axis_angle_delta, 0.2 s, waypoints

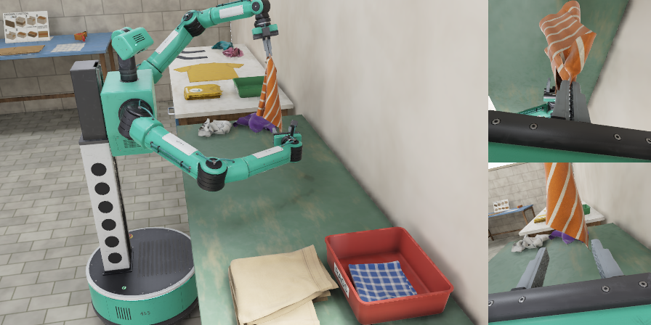R 681 -169 183, 3 100 2, 100 -3 -1, 60. L 677 74 458, 12 -28 -95, 99 -3 14, 2. Base. Camera 226 -1994 968, 14 88 -45, 99 -17 -3

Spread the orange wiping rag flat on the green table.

right position: 0.0 0.0 0.0
left position: -0.1 0.0 0.0; rotation: 0.11 0.11 0.99 0.5; gripper: 0.0
